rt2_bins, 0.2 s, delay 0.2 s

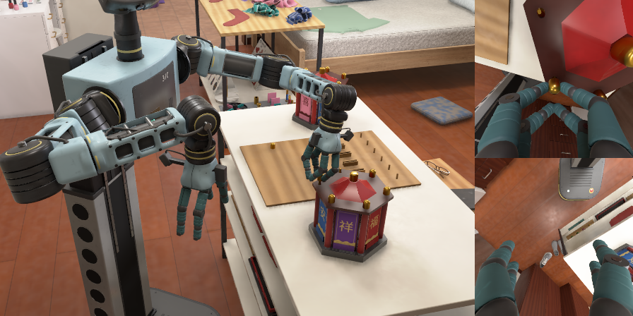R 386 -276 314, 0 0 -100, 0 100 0, 112, tips 19 -66 131, 19 66 131, -19 66 131, -19 -66 131. L 515 121 201, -15 -21 -97, 83 -56 0, 12, tips 19 15 130, 19 -13 130, -19 -5 130, -19 6 130. Base. Camera 814 -1062 979, -35 78 -51, 92 40 -1

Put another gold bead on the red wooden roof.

0 128 128 128 128 128 128 0 128 128 128 128 128 128 128 128 128 128 128 128 128 128 128 128 128 128 255 128 128 128 128 128 128 128 128 128 128 128 128 128 128 128
